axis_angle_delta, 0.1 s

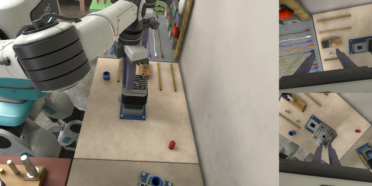R 405 -91 162, 0 0 -100, 47 -88 0, 22. L 460 220 139, 0 0 -100, 0 -100 0, 86. Base. Camera 417 -621 644, 4 71 -70, 100 2 8

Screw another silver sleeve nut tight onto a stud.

right position: 0.0 0.0 0.0; rotation: 0.00 0.00 1.00 24.5
left position: 0.0 0.0 -0.1
base: 0.0 0.0 0.0
